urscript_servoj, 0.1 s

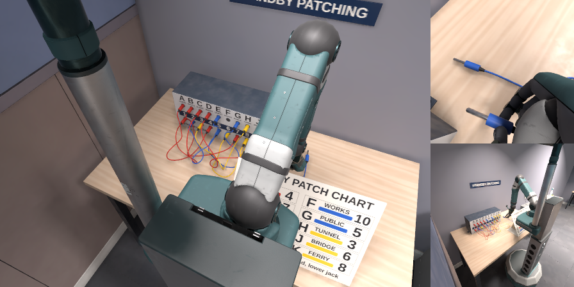R joints 3 42 136 -17 96, 456 12 77, 34 58 -74, 8 -80 -59, 1, tips 16 35 106, 18 58 108, 6 45 63. Torso joints 698. Base. Camera -233 -90 963, 56 33 -76, 46 -89 -5
servoj([0.0511, 0.7398, 2.3755, -0.3020, 1.6674])
rq_move(251)
set_thumb([0.016, 0.035, 0.106])
set_index([0.018, 0.058, 0.108])
set_middle([0.006, 0.045, 0.063])
set_torso([0.698])
set_base([0.000, 0.000, 0.0000])

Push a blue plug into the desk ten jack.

servoj([-0.0658, 0.7602, 2.3899, -0.3199, 1.8283])
rq_move(255)
set_thumb([0.021, 0.056, 0.093])
set_index([0.023, 0.038, 0.094])
set_base([0.000, 0.000, -0.0003])
